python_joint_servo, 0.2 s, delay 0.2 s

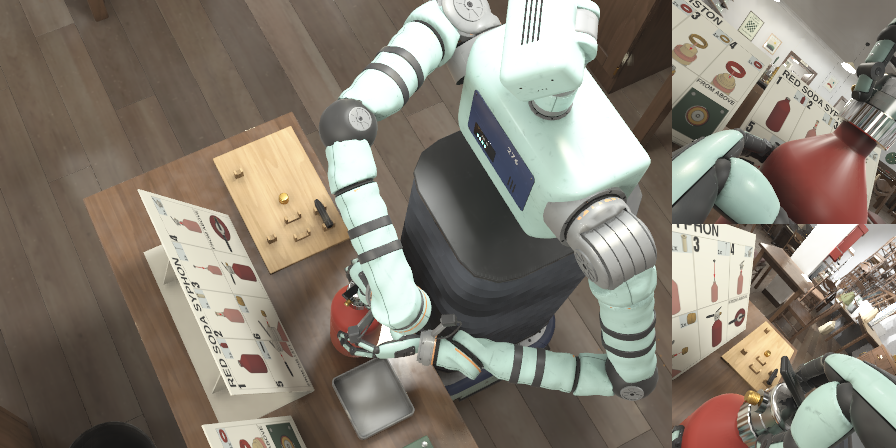R joints 110 2 -92 70 -128 140 -55, 377 76 257, 0 -1 -100, -4 -100 1, 38, tips 11 15 104, 18 66 105, 4 65 105. L joints -6 35 -32 115 33 -1 77, 377 93 147, 26 -96 -9, -97 -26 0, 81, tips 13 14 102, 18 -90 104, 3 -89 106. Torso joints 295. Base. Camera 661 491 1677, -19 -35 -91, -90 44 2
right.servo_j([1.913, 0.027, -1.611, 1.229, -2.234, 2.449, -0.967])
right.gripper.move(0.038)
right.move_thumb(0.011, 0.015, 0.104)
right.move_index(0.018, 0.066, 0.105)
right.move_middle(0.004, 0.065, 0.105)
left.servo_j([-0.106, 0.607, -0.558, 2.006, 0.573, -0.010, 1.347])
left.gripper.move(0.081)
left.move_thumb(0.013, 0.014, 0.102)
left.move_index(0.018, -0.090, 0.104)
left.move_middle(0.003, -0.089, 0.106)
torso.move(0.295)
base.move(0.000, 0.000, 0.000)

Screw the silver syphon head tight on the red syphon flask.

right.servo_j([1.743, 0.058, -1.442, 1.008, -2.083, 2.531, -0.324])
right.gripper.move(0.021)
right.move_thumb(0.017, 0.031, 0.101)
right.move_index(0.017, 0.057, 0.104)
right.move_middle(0.004, 0.061, 0.104)
left.servo_j([-0.110, 0.606, -0.553, 2.015, 0.573, -0.016, 1.347])
left.gripper.move(0.073)
left.move_thumb(0.013, 0.010, 0.103)
left.move_index(0.017, -0.083, 0.106)
left.move_middle(0.003, -0.087, 0.106)
torso.move(0.293)
